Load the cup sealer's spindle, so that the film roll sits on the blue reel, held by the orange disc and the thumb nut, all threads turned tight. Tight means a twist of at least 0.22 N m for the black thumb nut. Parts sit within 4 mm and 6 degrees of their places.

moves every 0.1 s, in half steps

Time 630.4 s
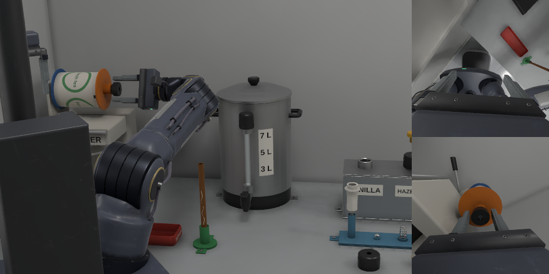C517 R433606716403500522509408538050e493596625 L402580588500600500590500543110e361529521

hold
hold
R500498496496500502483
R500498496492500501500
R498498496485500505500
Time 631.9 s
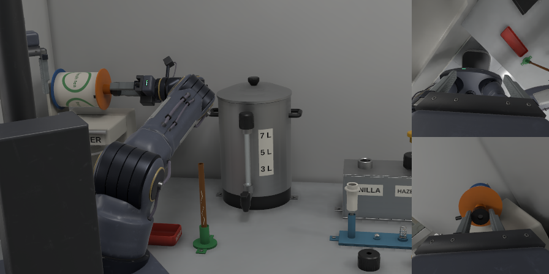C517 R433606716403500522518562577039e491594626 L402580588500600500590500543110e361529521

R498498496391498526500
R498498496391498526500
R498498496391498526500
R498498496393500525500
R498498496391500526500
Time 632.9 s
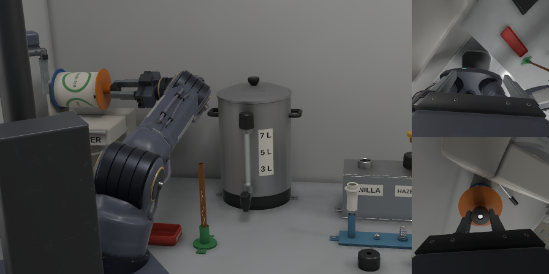C517 R433606716403500523479536409039e489592626 L402580588500600500590500543110e361529521

R498498496393500525500
R498498496393500525500
R498498496391500526500
R498498496393500525500
R498498496389500526500
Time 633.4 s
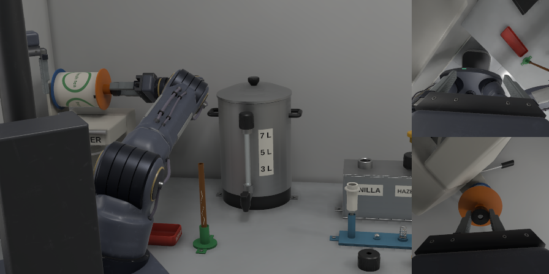C517 R433606717403500523482437424039e488591626 L402580588500600500590500543110e361529521

R498498496389500526500
R498498496397500523500
R498498496413500520500
R498498496437500515500
R498498496466500508500
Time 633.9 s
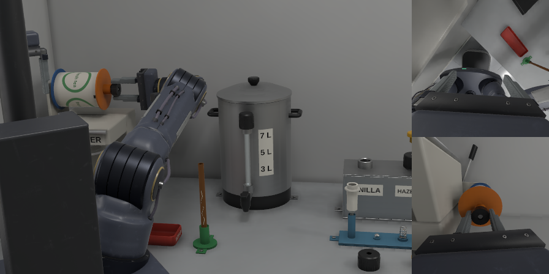C517 R433606717403500523498400492039e487590626 L402580588500600500590500543110e361529521

R498498496488500503500
hold
hold
R498498496504500498511
R498498496508500499500
R498498496516500497500
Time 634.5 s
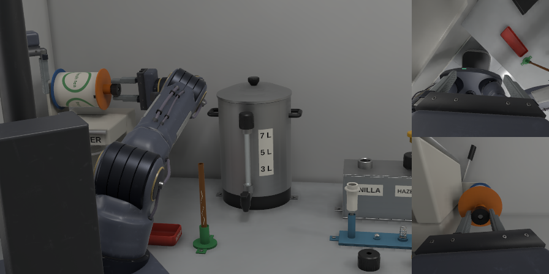C517 R433606717403500523497401490039e487590626 L402580588500600500590500543110e361529521

R498498496530500494500
R498498496563500485500e494502502
R498496496595500478500
R498496496609500474500
R500496496613500475500
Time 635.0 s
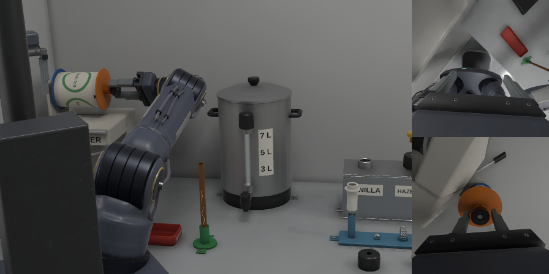C517 R433606716403500523482436425050e487590626 L402580588500600500590500543110e361529521

R500498496617500473500
R498498496615500474500
R498498496615500474500
R498498496613500475500
R498496496613500475500
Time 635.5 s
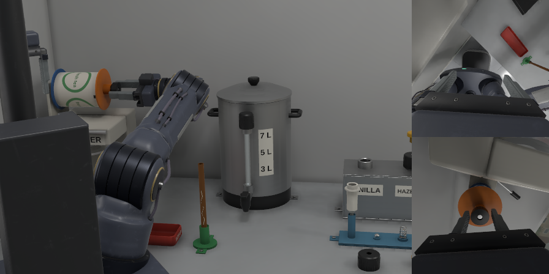C517 R433607716403499522479541411050e488591626 L402580588500600500590500543110e361529521

R499496498615500474500
R499498498615500474500
R500498496613500475500
R499498494615500474500
R498498496613502473500
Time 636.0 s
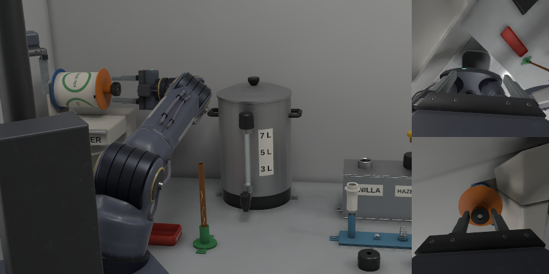C517 R433606716402499522498600496050e489593626 L402580588500600500590500543110e361529521

R498498496613502473500
R498496496615500474500
R498496496615498474500
R498498496615500474500
R498498496615500474500
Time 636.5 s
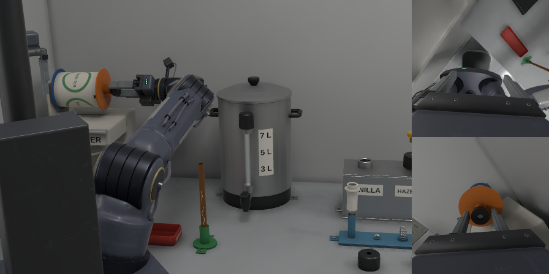C517 R433606716402500522519549585050e490594626 L402580588500600500590500543110e361529521

R498498496614500472500
R499498498615502474500
R500496496613500475500
R500498496611500474500
R499498498609500474500
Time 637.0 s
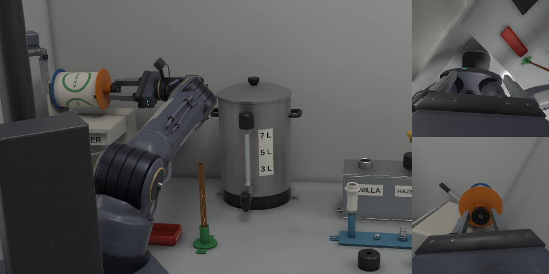C517 R433607716402500522518445581050e492595626 L402580588500600500590500543110e361529521

R498498496590500481500
R498496496566500487500
R498496496535500491500
R498498496512500497500
R498498496
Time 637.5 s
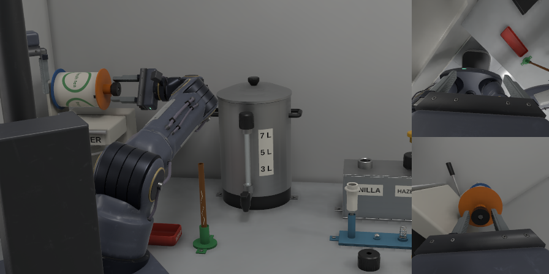C517 R433607716402500522512415552050e492596626 L402580588500600500590500543110e361529521

hold
R498496496498500501480
R498498496496500502500
R498498496494500501500
R500498496486500502500
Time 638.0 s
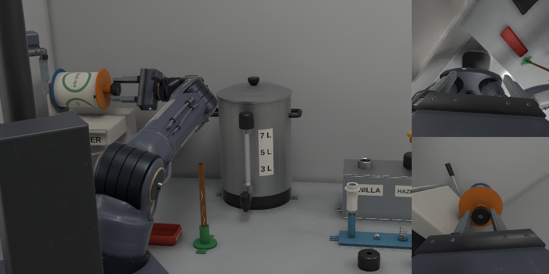C517 R433606717402500522512418555039e492596626 L402580588500600500590500543110e361529521

R498496496472500506500
R498498496438500514500
R498498496407500521500e490492502
R498498496395500524500
R498498496390500524500
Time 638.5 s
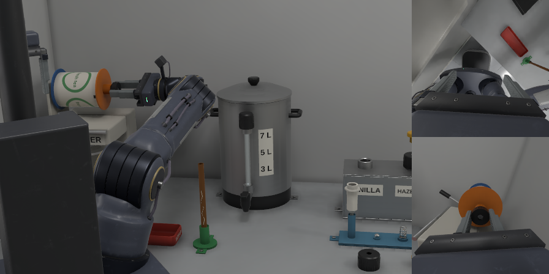C517 R433606717402500522522479595038e491594626 L402580588500600500590500543110e361529521

R498498496390500524500
R498498496393500525500
R498498496389500524500
R500498496390500524500
R500498496389500526500
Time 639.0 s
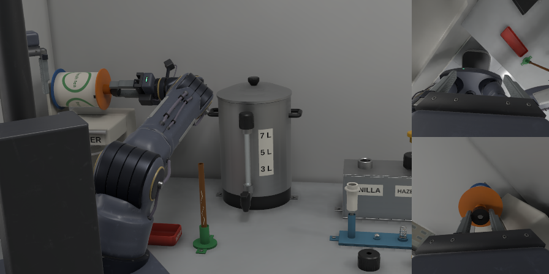C517 R433606717403500522515575565038e490593626 L402580588500600500590500543110e361529521

R498498496391500526500
R498498496391498526500
R498498496393498525500
R498498496391500526500
R500498496391500526500
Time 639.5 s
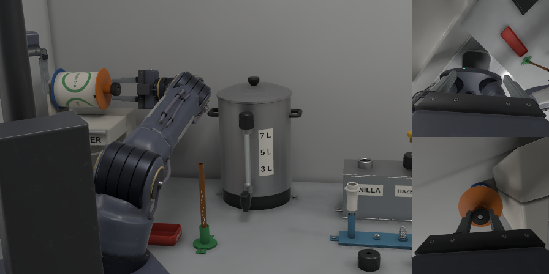C517 R432606717403500522492594468038e489592626 L402580588500600500590500543110e361529521

R500498496389500526500
R500498496389500526500
R500498496391500526500
R500498496389500526500
R498498496389500526500
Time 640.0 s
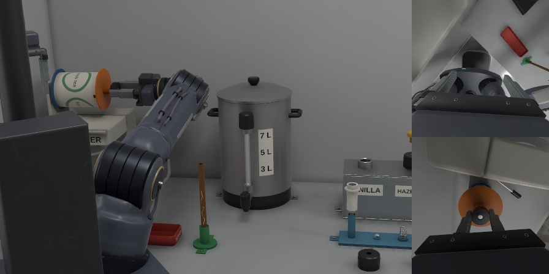C517 R432606717403500523477516404038e488591626 L402580588500600500590500543110e361529521

R498498496393500525500
R500498496408500520500
R500498496425500517500
R500498496435500515500
R500496496445500513500
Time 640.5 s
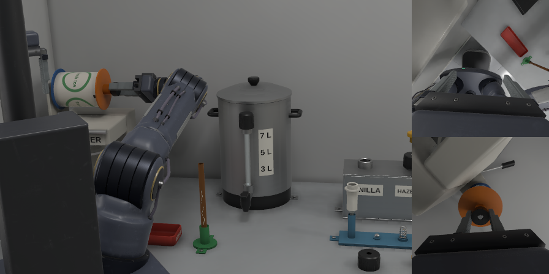C517 R432606717403500523481443420038e487590626 L402580588500600500590500543110e361529521

R500496496453500512500
R500498496456500510500
R499500494460500509500
R500498496468500507500
R498496496480500504500
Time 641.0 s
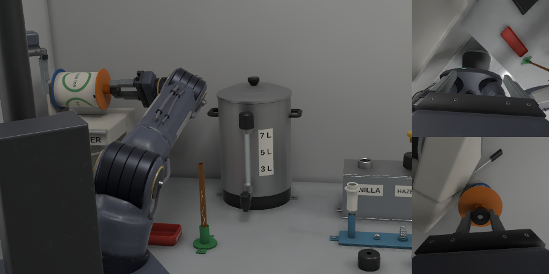C517 R432606717403500523486420441039e487590626 L402580588500600500590500543110e361529521

hold
hold
R500498496496500502536
hold
R502498495
hold
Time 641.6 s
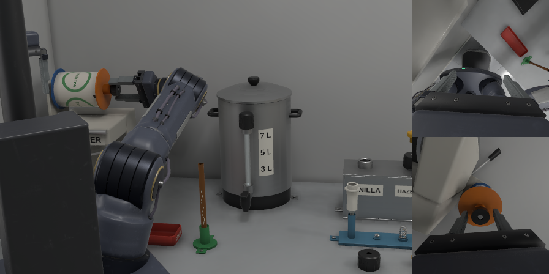C517 R433606716403500523487419444066e487590626 L402580588500600500590500543110e361529521

R503496497
R503496497
R510498493
R518496490
R521488484
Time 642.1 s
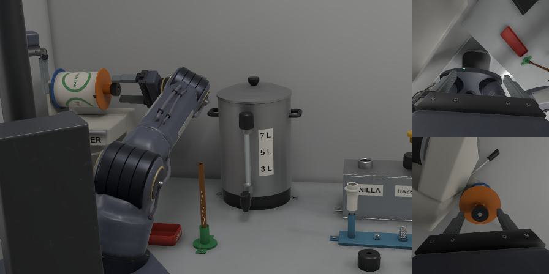C517 R436606715403500523487418444075e489589625 L402580588500600500590500543110e361529521

R520480476
R514466461
R506454447
R502446434
R502448429
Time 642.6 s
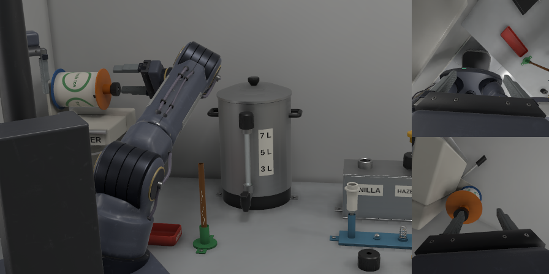C517 R439596703403500523487418444075e496573616 L402580588500600500590500543110e361529521

R501456436e508436453
R502468449
R501476467
R502484480
R500492489
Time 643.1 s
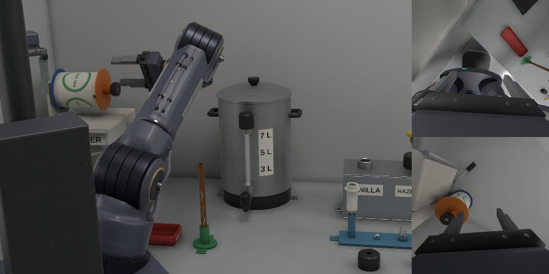C517 R439589693403500523487418444075e497561606 L402580588500600500590500543110e361529521

hold
R498498496
hold
hold
hold
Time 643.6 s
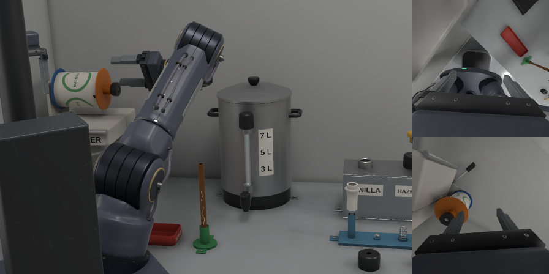C517 R439589693403500523487418444075e497561606 L402580588500600500590500543110e361529521

hold
hold
hold
hold
hold
